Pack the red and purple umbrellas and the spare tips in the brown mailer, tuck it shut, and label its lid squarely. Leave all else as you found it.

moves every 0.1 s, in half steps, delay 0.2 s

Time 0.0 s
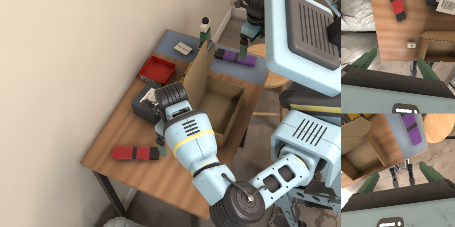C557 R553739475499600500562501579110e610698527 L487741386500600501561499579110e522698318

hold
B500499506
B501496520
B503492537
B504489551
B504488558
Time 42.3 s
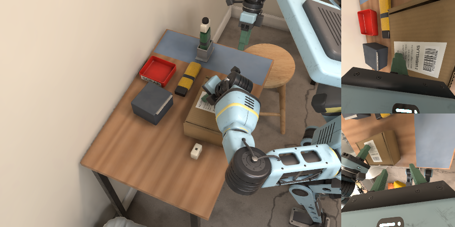C557 R546745482481588457535547581060e617716551 L512769443457582538562558446000e533712346

L514534492e496516498
L502526499e496514501
L502512499
hold
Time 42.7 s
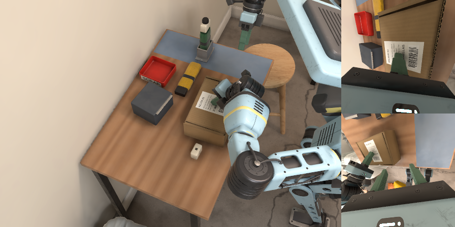C557 R547745482481588457535547581060e617715551 L520771439457582538562558446000e533713343

L502508499
L504492499
L509478496
L532478486
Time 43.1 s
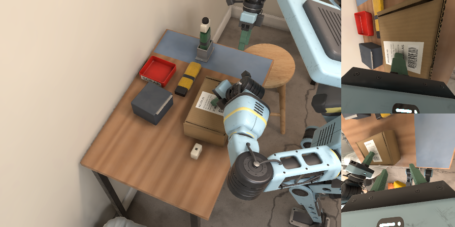C557 R547745482481588457535547581060e617716551 L520772439456581539561558447000e533713343

L553494478
L542518483
L515534494e494520505
L502528499
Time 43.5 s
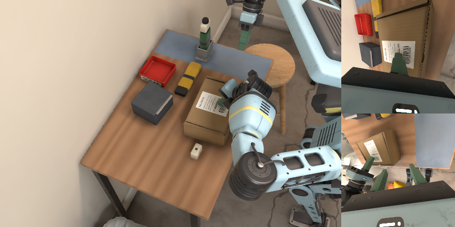C557 R546745482481588457535547581060e617716551 L527769436457582538562558446000e535710341

hold
hold
hold
L500486497499500498540
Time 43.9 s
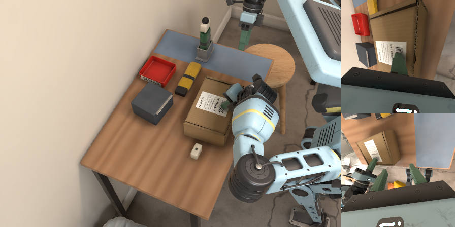C557 R547745482481588457535547581060e617715551 L528772436456581538561558447000e534712341

L501460492499500498540
L500446473499500498540
L500452450499500498540e527492440
L498454434500500500532e535504424
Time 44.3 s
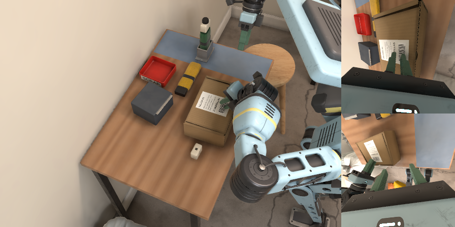C557 R546745482481588457535547581060e617716551 L529767434457582538562558447020e535710340

L498452427e543506418
L500452430e545508424
L499456436
L499464446499500498500
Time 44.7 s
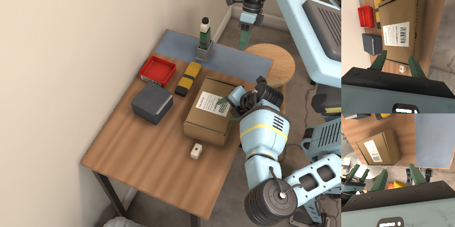C557 R546745482481588457535547581060e617716551 L528756420456582538562558447059e543709324

L499472456
L499486476
L500496493
hold
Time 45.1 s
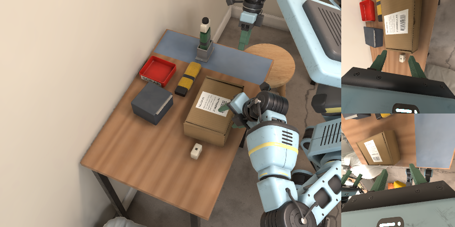C557 R546745482481588457535547581060e617716551 L528749409457582538562558447059e552712312

hold
hold
hold
hold
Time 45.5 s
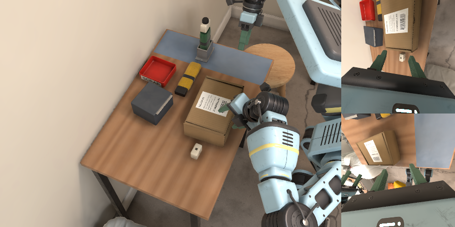C557 R546745482481588457535547581060e617716551 L528749409457582538562557446059e552712311

hold
hold
hold
hold
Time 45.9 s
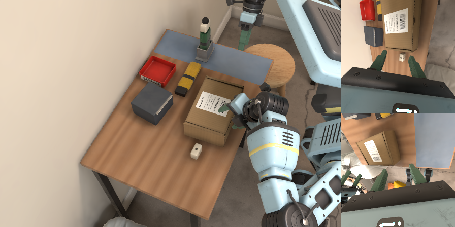C557 R546745482481588457535547581060e617716551 L528749409457582538562557446059e552712311

done
